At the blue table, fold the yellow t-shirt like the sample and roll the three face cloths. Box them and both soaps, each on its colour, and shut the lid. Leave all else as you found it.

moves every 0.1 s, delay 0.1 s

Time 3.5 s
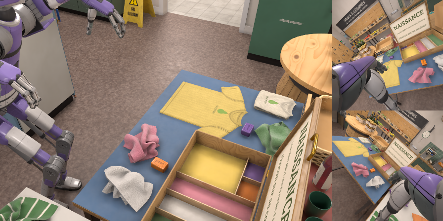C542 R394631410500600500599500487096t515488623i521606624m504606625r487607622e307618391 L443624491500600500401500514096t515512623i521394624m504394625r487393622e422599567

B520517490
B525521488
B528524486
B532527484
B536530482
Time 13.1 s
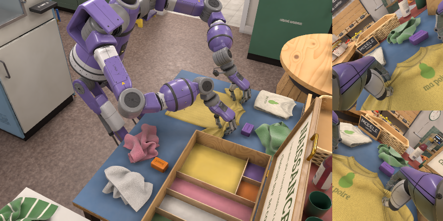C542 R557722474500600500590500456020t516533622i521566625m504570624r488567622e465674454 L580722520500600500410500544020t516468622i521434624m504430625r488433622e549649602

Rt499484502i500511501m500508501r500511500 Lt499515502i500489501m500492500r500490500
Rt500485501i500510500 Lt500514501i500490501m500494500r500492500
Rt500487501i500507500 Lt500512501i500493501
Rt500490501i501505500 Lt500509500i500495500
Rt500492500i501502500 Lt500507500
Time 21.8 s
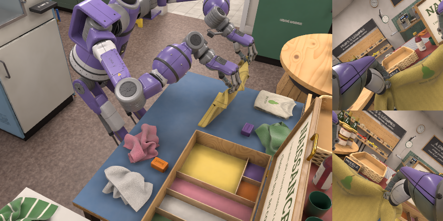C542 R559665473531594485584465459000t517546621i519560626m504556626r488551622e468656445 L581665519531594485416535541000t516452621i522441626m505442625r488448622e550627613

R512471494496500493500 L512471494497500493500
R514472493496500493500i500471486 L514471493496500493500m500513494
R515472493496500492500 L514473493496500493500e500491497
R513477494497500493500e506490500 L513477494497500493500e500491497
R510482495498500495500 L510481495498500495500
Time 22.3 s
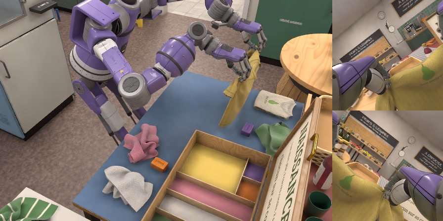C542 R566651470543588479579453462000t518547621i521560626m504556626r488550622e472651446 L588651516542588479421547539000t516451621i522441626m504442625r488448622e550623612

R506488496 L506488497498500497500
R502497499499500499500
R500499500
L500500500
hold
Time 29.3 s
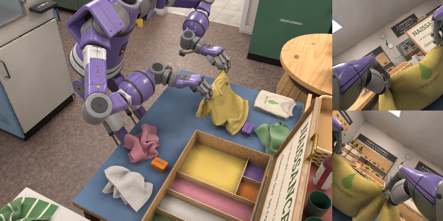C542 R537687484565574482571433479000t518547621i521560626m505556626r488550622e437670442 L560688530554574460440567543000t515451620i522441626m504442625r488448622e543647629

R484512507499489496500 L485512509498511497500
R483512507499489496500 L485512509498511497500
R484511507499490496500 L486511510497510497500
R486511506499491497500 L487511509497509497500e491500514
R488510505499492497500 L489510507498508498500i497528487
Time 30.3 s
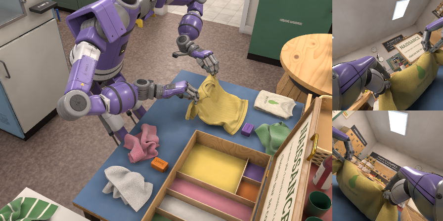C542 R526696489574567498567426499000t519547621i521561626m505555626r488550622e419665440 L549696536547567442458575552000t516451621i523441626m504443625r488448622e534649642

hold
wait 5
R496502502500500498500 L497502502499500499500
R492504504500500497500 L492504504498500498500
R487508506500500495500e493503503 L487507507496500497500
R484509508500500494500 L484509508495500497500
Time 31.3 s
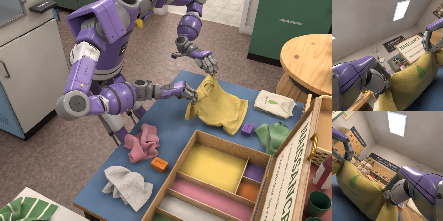C542 R523697490577564498564423498000t519547621i521561627m505555626r488550622e417666441 L546697537548564440460577550000t516451621i523441626m504443625r488449622e533651643

R482511509500499493500 L483511509495500496500
R482512509500500493500 L482512509494500496500
R483513509500500493500 L483513509494500495500
R483514509500500493500 L483514509494500495500
R483514508499500492500 L484514509494500495500e498516493
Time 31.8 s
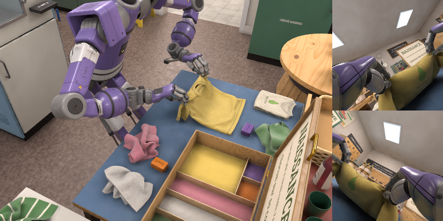C542 R514703494584554498554416499000t519548621i521561627m505555626r488550622e412670445 L537703542553554434466584542000t516451621i523441626m504443625r488449622e530659642

R483515508499500491500 L484515509493500495500
R485515508500500490500 L485515508493500494500
R486515507500500491500 L486515507493500494500
R489513506500500493500 L488513505494500495500
R492510504500500495500 L492509504495500497500
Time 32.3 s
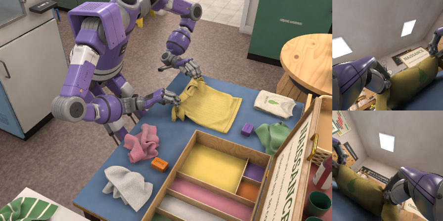C542 R506709498592540498540408499000t519548621i521561627m505555626r488550622e410676449 L530710545558540429475592531000t516451621i523441626m504443625r488449622e528669638

R496506502500500497500 L496505503
hold
R500500500
hold
L500500500
hold
R499501500 L499502500
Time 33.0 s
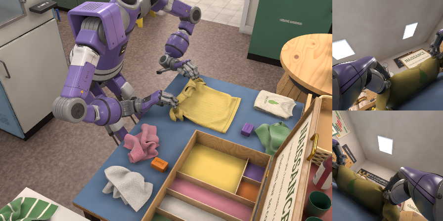C542 R505711499593538498538407499000t519548621i521561627m505555626r488550622e410678450 L528711546558537428476593529000t516451621i523441626m504443625r488449622e527670637

R498504501500500501500 L498504501501500501500
R496506502500500502500 L497506501502500501500
R496507502500500503500 L496507502502500501500
R496506502t502528483i498472487m500487493 L496506502502500501500t504473483i497526488m501512494r500499500
R498502501500500502500t499514493i499481493m500493496r500503500 Lt502488494i497517493m500507497r500497500
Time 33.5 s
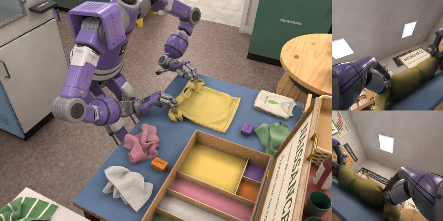C542 R504713499591541498541409499000t519548621i521561627m505555626r488550622e410678451 L527713547558540429475592531000t516451621i522441626m504443625r488449622e527671637

R499500501t497493502i499495498m499502499r500508500 L499500501501500501500t500508502i499504498m500500499r500492500
Rt496486504i499499499m499505500r500511500 L499499501501500501500t500515504i500500499m500497500r500492500
R499499500500500501500t496485503m500505500r500508500 L499499500501500501500t500517504i500498499m500496500r500493500
Rt497487501i500504499m500506500r500506500 L500499500t500515502i500495500m500495500r500495500
R499498500500500501500t499495500i500504500 L500498500501500501500t500507500i500496500r500496500
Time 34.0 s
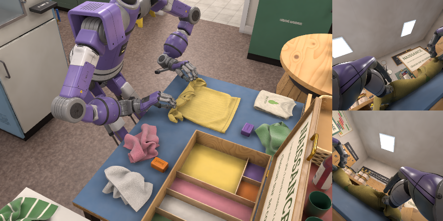C542 R503713500591542498542409499011t515533625i521559626m504560625r488561622e409677450 L526714547557542430473591533012t515467625i521440625m504439625r488439622e527671638

R500498500500500501500t500497500i500505500m500505500r500504500 L500498501t500503500i500496500m500496500r500496500
R499498500500500501500t501498500i500505500m500504500r500504500 L499499501t500502500i500496500m500496500r500496500
R499498500500500501500t500496500i500505500m500504500r500505500 L499499501501500501500t500503500i500496500m500496500r500496500
R497499501500500501500t500496500i500504500m500504500r500504500 L497498502t500504500i500495500m500496500r500495500
R494499501500500502500t500495500i500504500m500504500r500504500 L496498504502500501500t500504500i500496500m500496500r500496500
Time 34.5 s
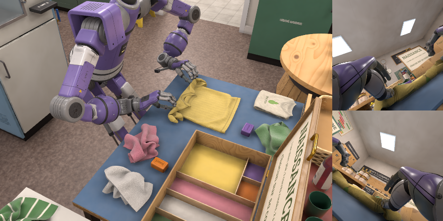C542 R503713500590544498544410499025t515527624i521567625m504567625r488568622e408676450 L526713547556544430472590534025t515473624i521433625m504433625r488433622e526670639

R490498501500500503500t500496500i500504500m500504500r500504500 L494498508502500501500t500504500i500496500m500496500r500496500
R487498501t500495500i500504500m500504500r500504500 L492498511502500501500t500504500i500496500m500496500r500496500
R484498501500500502500t500496500i500504500m500504500r500504500 L490497512502500502500t500504500i500496500m500496500r500496500e491495514
R482497500500500502500t500495500i500504500m500504500r500504500 L489497513t500505500i500496500m500496500r500496500
R482496500501500503500t500496500i500504500m500504500r500504500 L488496514502500502500t500504500i500496500m500496500r500496500
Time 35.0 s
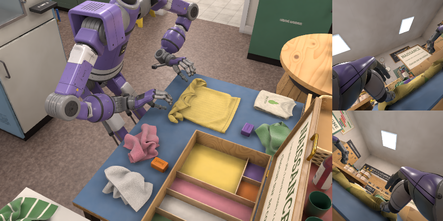C542 R496712500588548498548412499038t515520624i521573625m504574625r487574622e405673449 L522712552555548432470588537038t515479624i521426625m504426625r487426622e524667643

R482496500500500504500t500496500i500504500m500504500r500504500 L489496515502500502500t500504500i500496500m500496500r500496500e489491517
R482493500500500505500t500497500i500504500m500503500r500504500 L490493515504500503500t500504500i500497500m500497500r500497500e488487520
R482489500500500507500i500502500m500502500 L490489515505500504500m500498500
R481484499501500508500t501498500i500502500m500502500r500502500 L490485516506501505500i500498500m500498500r500498500
R481481498501500508500 L490482517507501505500
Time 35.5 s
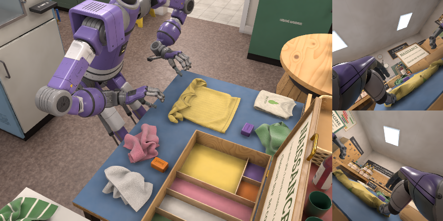C542 R487708500583556498556417499048t515515624i521579625m504579625r487580622e400665446 L516708560552556435465583543048t515485624i521422625m504421625r487421622e519662652

R483481498500500507500t500498500r500501500 L492481515506500505500t500501500
R486485498500500506500i500501500m500501500 L493484512504500504500i500499500m500499500r500499500
R490491498t500499500 L496489508503500502500
L498495504
hold
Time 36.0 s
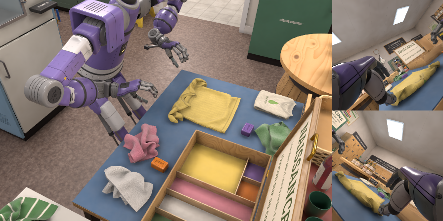C542 R479701499577564498564423499052t515514624i521580625m504580625r487581622e397651442 L512701566548564441460577550051t514486624i521420625m504420625r487419622e513649661

hold
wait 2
L500501500
R500499501500500501500
Re501497501 L500501500e500498498
Re501495502 L500501500e501496496
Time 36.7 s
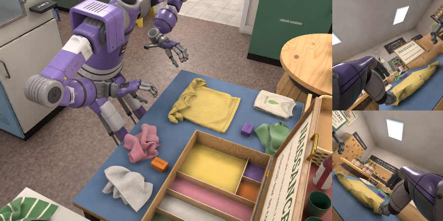C542 R479701499576564498564424498052t515514624i521580625m504580625r487581622e397650442 L512701567548564440460577550051t514486624i521420625m504420625r487419622e513648661

R500501500e500495504 L500501500500500501500e502495494
Re499495505 Le503495493
Re499493505 Le502493493
Re499492506 Le501492492
Re499492506 Le500492492
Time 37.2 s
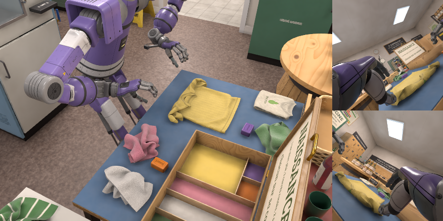C542 R479701499577564498564423499052t515514624i521580625m504580625r487581622e397647445 L512701567548564440459577550051t514486624i521420625m504420625r487419622e514645658

R500500500e499492506 Le500492492
Re499492505 L500500500e500493493
Re499494504 L500499500e499494495
R500499500 Le499496498
hold
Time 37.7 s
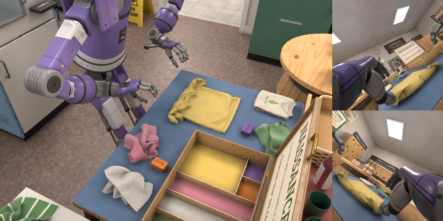C542 R479701499577564498564423499052t515513624i521580625m504580625r487581622e397644447 L512701566548564440459577550051t514486624i521420625m504420625r487419622e513642655

hold
L500499500500500499500
hold
R500500500
R501500499i500499500m500499500 L502500499i500501500m500501500r500501500
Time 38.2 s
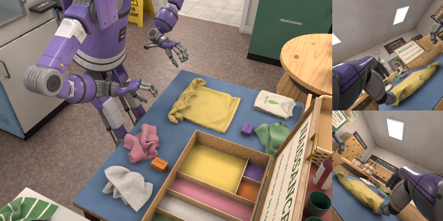C542 R479701499576565498565424498052t515514624i521580625m504580625r487581622e397644447 L512701567548564440460577550051t514486624i521420625m504420625r487419622e513642655

R509500497500499502500 L508500495501500501500
R519501493500499504500t500502500i500498500m500498500r500498500 L517501490503501503500t501499500i500502500m500502500r500502500e500493503
R529502490500498506500t500506500i500497500 L526501484505502504500t501494499i500502500m500501500
R535502488500498507500t500502500i500498500m500498500r500498500 L532502480507502505500t500498500m500502500r500502500
R539502487500498509500t500506500i500496500m500498500 L534502477507502505500t500494500i500504500m500502500
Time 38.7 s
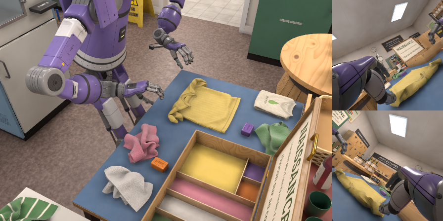C542 R488702496572569500569428500046t515517624i521578625m504578625r487579622e399644446 L520702562545569443458572554046t515483624i521422625m504421625r487421622e514640655

R538503488500498509500t501513498i500492499m500495499r500498500 L532502478508502506500t501487498i500508499m500504499r500502500
R534503491500497510500t500502500i500499500m500499500 L528503480508503506500t500498500i500501500m500501500
R530503493500496511500t500497500r500498500 L524504481509504506500t500504501i500499501m500501501r500502500
R529504495500495513500t499493501m500500501 L522505481510505507500t499507501m500500501
R528505495500494514500t500497500i500500501r500498500e525495492 L520504480511506508500t500503500m500501500e517490486
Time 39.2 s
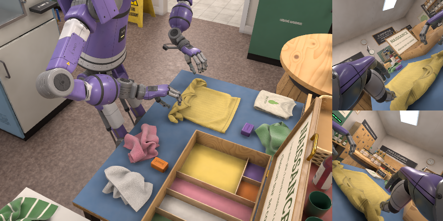C542 R505704492559581503581441504040t515521624i521575625m504576625r487577622e407645444 L535704552533581452454559567040t515480624i521425626m504424625r487424622e520637652

R526505497500493514500t500499500i500499500e530493491 L518504480512507509500r500501500e520489482
R526504498501493514500t500501500i500499500 L517505480512507509500t500499500i500501500m500502500r500501500e521488479
R524506499501493515500m500499500 L515506481512507509500m500501500e522488475
R523505500500493515500t500500501r500499500 L513506481512507509500i500501499m500501500r500501500e524483471
R519507501500493515500t500504499i500497499m500498499 L510507483512507509500t500499500m500501500e525480467
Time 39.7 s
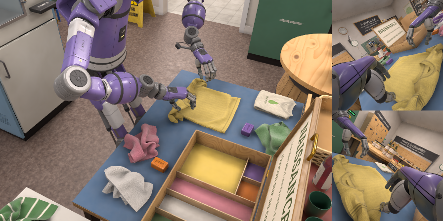C542 R518707491536593509592463515040t515520624i521574625m504574626r487575622e422642440 L543707542514593467455536582039t515480624i521426626m504426625r488425622e530631642

R516507502500493515500t500501500i500499500m500499500r500499500 L508506485511507508500i500501500m500501500r500501500
R512507503500491514500i500499500m500499500 L505507488511508507500t500495500i500503500m500501500r500501500
R510507505500490512500i500501500m500501500r500499500 L503507490510510506500t500499500i500501500
R508508505500488510500i500499500m500499500 L501508491509512505500r500501500
R507509506500487509500t500501500i500501500 L500509491508513505500t500501500m500501500
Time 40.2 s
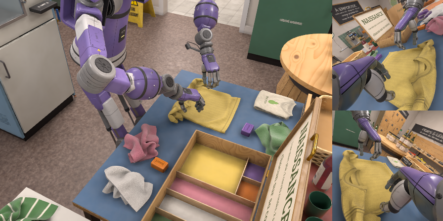C542 R524712493510599512594487533038t515520624i521573625m504573625r488573622e447629439 L545712535497599485468513594036t515478624i521428625m504427625r488426622e542619621

R506508505499486509500t500506499i500498500m500498500 L500509492507514505500
R505508504499487508500t500501500i500499500m500499500 L500508493507513504500
R504506501499492507500 L500506496506508503500
R502505501499499505500 L500505498505502502500
R501504502498506503500 L500504499503494500500
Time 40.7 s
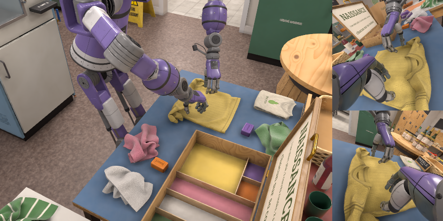C542 R526716494495599511588499548035t515522624i521572625m504572625r488573622e467615446 L545716533488599497484501599036t515479624i521428625m504428625r488427622e546611605

R499505502498512501500 L499504500502487499500
R498505500498515500500 L499504500501484498500
R499504499498516500500 L499504500501484498500
R500503499498517500500 L499504500501484498500e498514509
R500503500498516500500 L500503500501484498500e497517511
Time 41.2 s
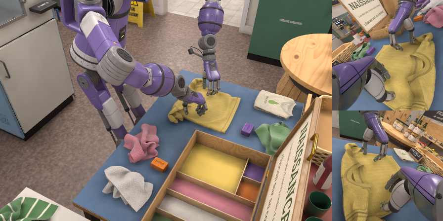C542 R526718495496600509596501527035t515522624i521572625m504572625r488573622e459626443 L545718533491600498462499592036t515479624i521428625m504428625r488427622e546615607

R500504500498516499500 L500504500501484498500e497520512
R500504501498516499500 L499504500501484498500e496522511
R500503500497516500500 L500503500501484498500e496522509
R501501500497516500500 L500501500501485498500
R500503501498516500500 L499504501501484499500
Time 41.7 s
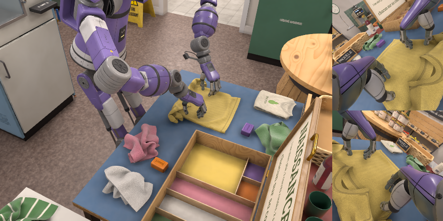C542 R526719495498600505600502498035t515522624i521572625m504572625r488573622e455636444 L545719533495600498437499578036t515479624i521428625m504428625r488427622e544624612

R500502501498516499500 L500502499501484498500
R499502501498516500500 L499502499501484498500
R499502500498515500500 L500501500501485498500
R500501501498516500500e509508508 L500501500501484498500
R500501501497515500500 L500501499501485498500
